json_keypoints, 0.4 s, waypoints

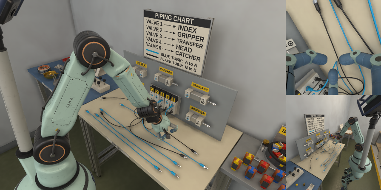R 470 -181 107, 52 -14 -84, -43 81 -40, 24, tips 0 -20 133, 17 10 133, -18 10 133. Base. Camera -125 -561 799, 61 58 -55, 69 -72 0
{"arm": {"points": [407.6, -164.4, 208.3, 480.0, -198.9, 116.3, 460.9, -163.1, 98.5], "thumb": [0.0, -20.4, 132.6], "index": [17.0, 10.2, 132.7], "middle": [-17.7, 9.8, 132.6]}, "base": [0.0, 0.0, 0.000]}

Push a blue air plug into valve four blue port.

{"arm": {"points": [371.4, -188.5, 204.0, 405.3, -251.6, 105.2, 396.9, -211.7, 86.9], "thumb": [0.0, -20.9, 133.3], "index": [17.2, 10.3, 132.9], "middle": [-17.3, 10.4, 133.3]}}
